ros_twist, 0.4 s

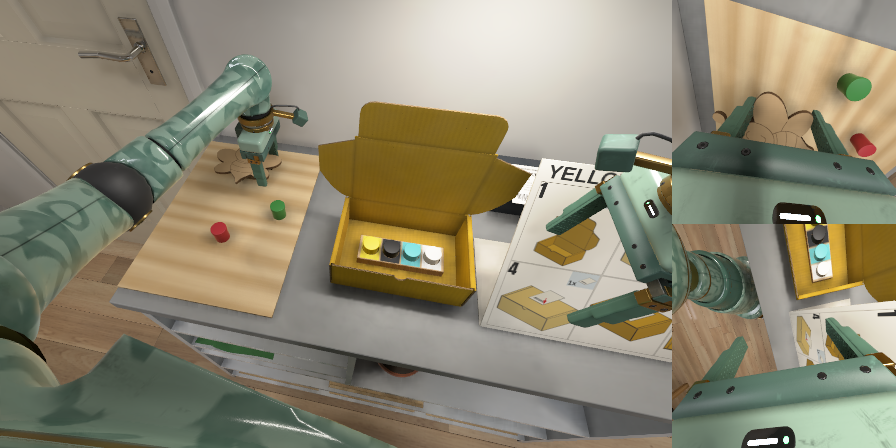R 388 -171 242, -4 25 -97, 99 16 0, 110. L 570 349 59, 1 1 -100, -99 -16 -1, 75. Base. Head 20 54. Camera 134 25 568, 55 20 -81, 34 -94 0

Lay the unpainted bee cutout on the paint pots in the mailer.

right_twist: {linear: {x: 0.000, y: 0.000, z: 0.000}, angular: {x: 0.00, y: 0.00, z: 0.00}}
right_gripper: {position: 0.110}
left_twist: {linear: {x: -0.187, y: -0.032, z: 0.056}, angular: {x: 0.00, y: 0.00, z: 0.00}}
left_gripper: {position: 0.060}
cmd_vel: {linear: {x: 0.000, y: 0.000}, angular: {z: 0.000}}
head: {pan: 0.00, tilt: 0.00}
